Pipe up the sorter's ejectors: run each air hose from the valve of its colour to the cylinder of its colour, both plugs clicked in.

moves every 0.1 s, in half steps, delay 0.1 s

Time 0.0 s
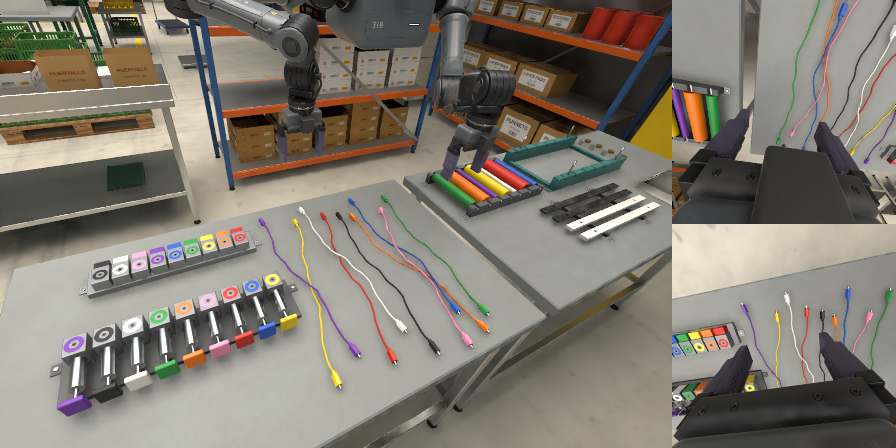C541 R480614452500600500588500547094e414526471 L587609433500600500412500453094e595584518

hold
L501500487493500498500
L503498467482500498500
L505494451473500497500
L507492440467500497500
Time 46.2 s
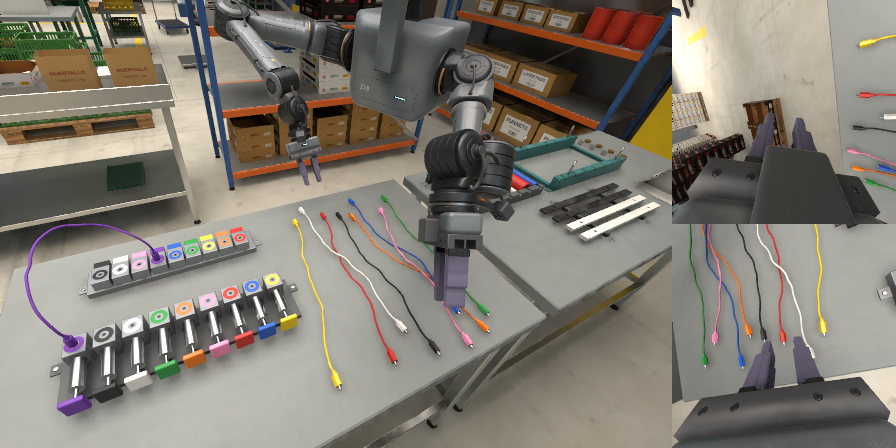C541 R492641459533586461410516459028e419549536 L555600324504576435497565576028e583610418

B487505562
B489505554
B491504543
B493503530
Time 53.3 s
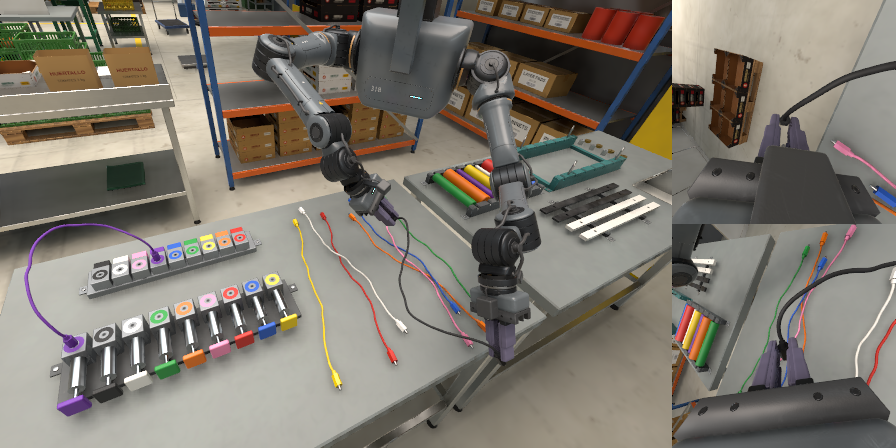C541 R545634411572570500462539416014e460561478 L591649329514579441449557564014e625617439

R539484438464496473500 L531490480497454548500
R539484438462496474500 L531492480498454550500
R539488440461498476500 L530492478499454549500
R538490441463500480500 L530492478501456547500
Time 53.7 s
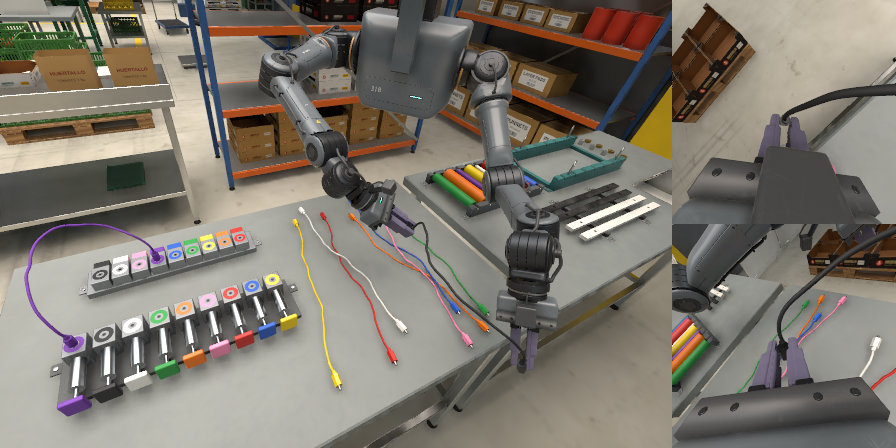C541 R554630397585551487473521406014e464571476 L598646324504582442412530538014e621619440

R531492452468500484500 L523494483501464538500
R521496466476502488500 L517496487502472527500
R511498483 L507498495501484515500
R502500495497500499500
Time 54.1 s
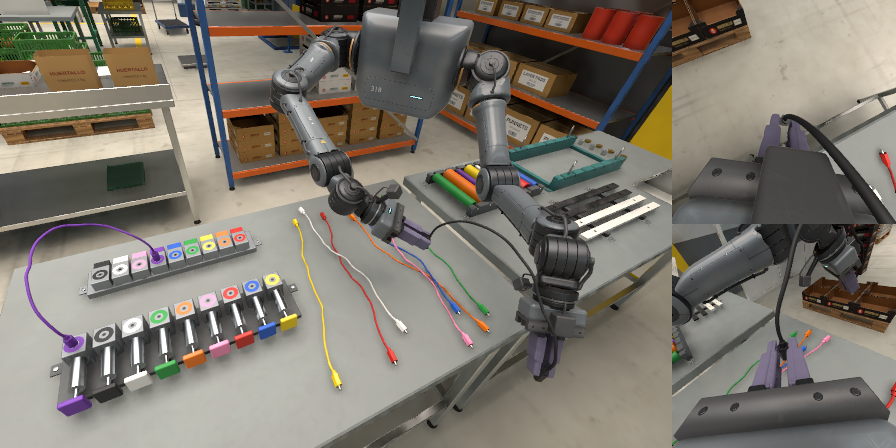C541 R560629387590537478475503403014e470579474 L604645321496582443401504513014e617618439

L500500500
hold
hold
hold
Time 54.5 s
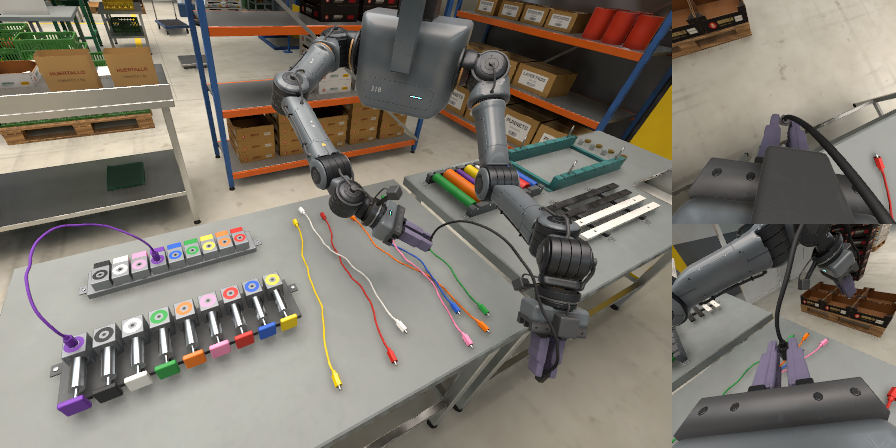C541 R561629386591534476475500403014e471580474 L604645320495582443400500508014e616618439

B502499493
B505497480
B509495464
B513493450
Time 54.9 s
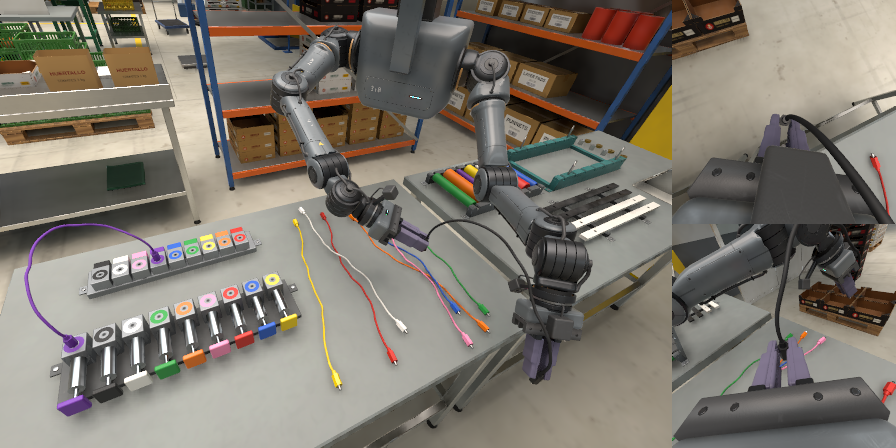C541 R557629385590534474472500404014e468580476 L598645319493582443401500511014e613618437

B516491440
B517490435
B517490433
L501502502498500501500 B517491435
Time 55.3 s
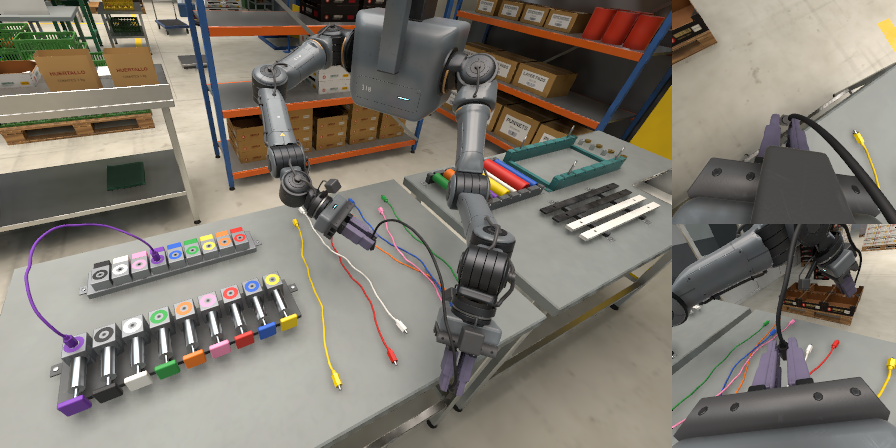C541 R528629384585534460458500409014e452580489 L559645311485582445403500526014e588618425

R503500501 B515492442
B512493453
B509495467
B505498482
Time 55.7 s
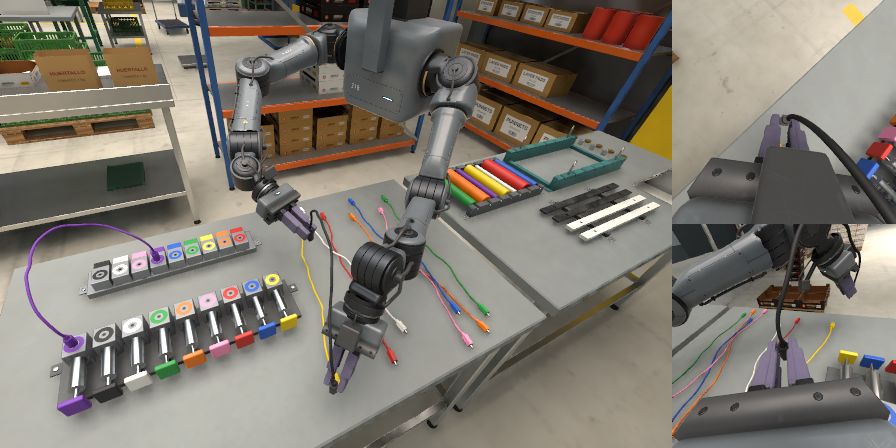C541 R492628388576535445441500419014e439580504 L508645311475582448410500544014e561618417

B502500491
B504500486
B509499471
B514498455
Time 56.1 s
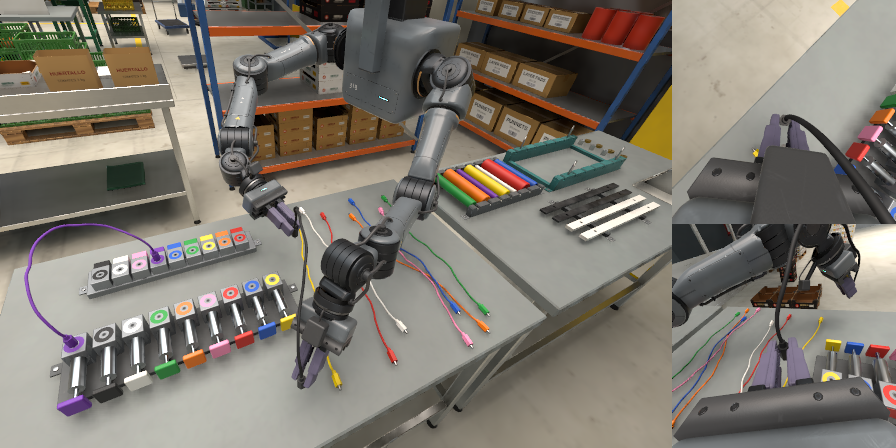C541 R482629391572534440436500423014e436580509 L493645313471582450413500550014e554618416

B517497443
B519497436
B520497433
B520497434
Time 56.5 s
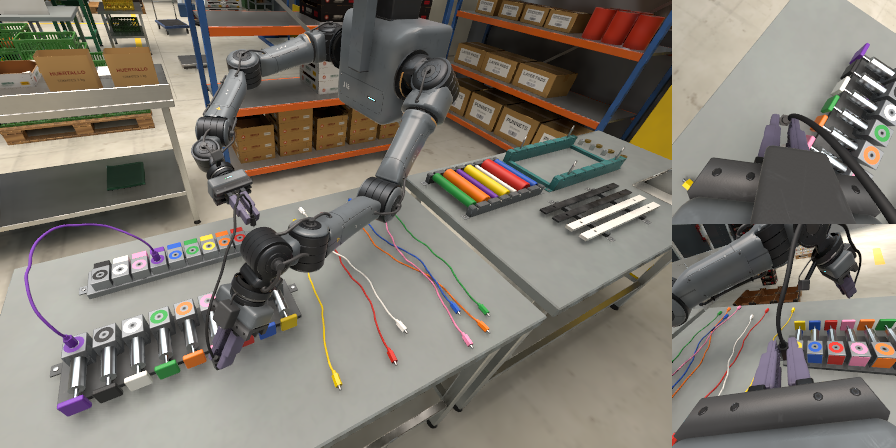C541 R452628399561534429424500435014e428580523 L451645321463582456423500564014e528618412

B519498440
B515499450
B510499463
B504499477
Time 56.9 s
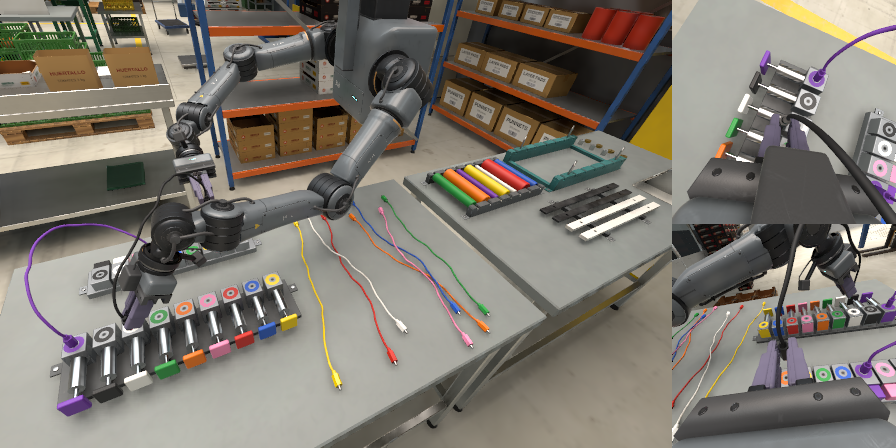C541 R425628413548535420414500449014e422580541 L410645336456582462435500576014e500618412

hold
hold
hold
hold
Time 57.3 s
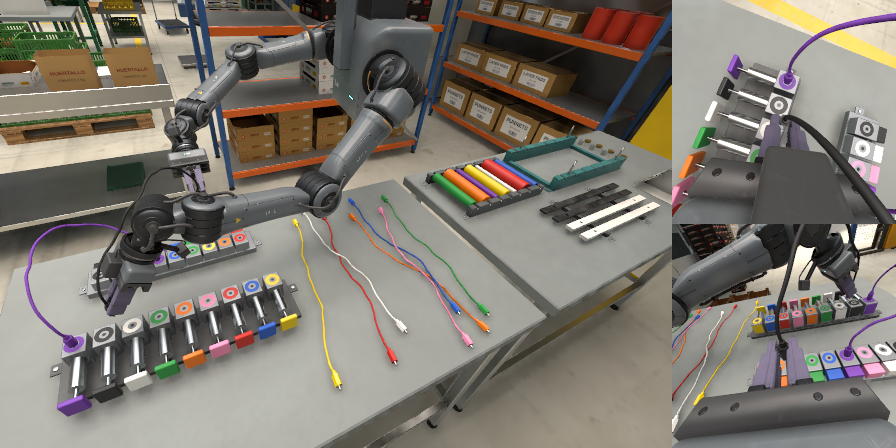C541 R418629419544534417411500453014e422580545 L398645343454582465439500579014e495618414

hold
hold
hold
R500508496 L502496495
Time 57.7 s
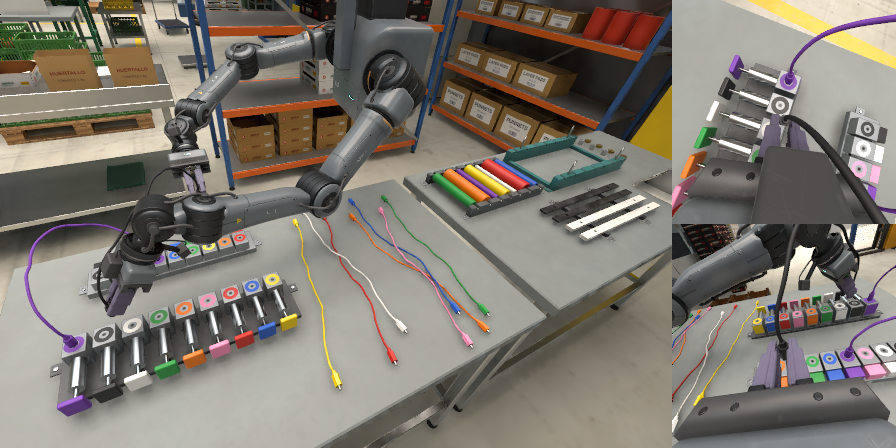C541 R418629418544535417412500453014e422580545 L398645343454582465439500579014e495618414

R501518491 L502492489500498500500
R502532493 L491492482
R502540495 L478496476
R499526498 L474502478
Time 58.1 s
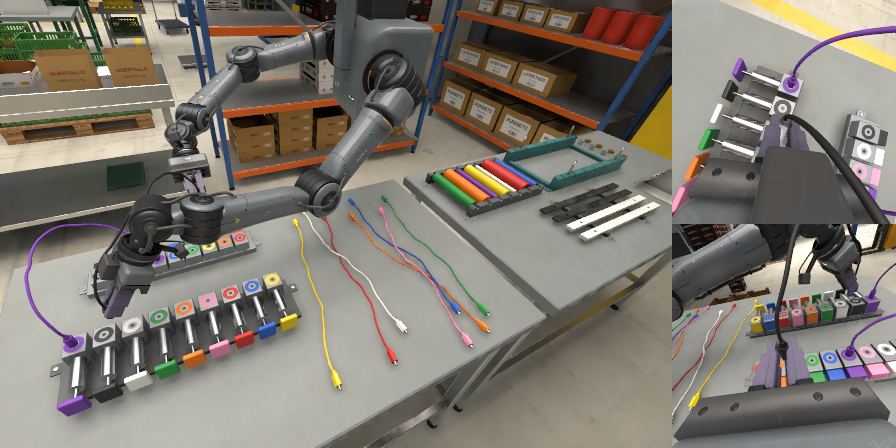C541 R418633417544534417412500453014e423582542 L398644340455582465438500579014e494616412

L478506481
L488504490
R500500500
L500502500
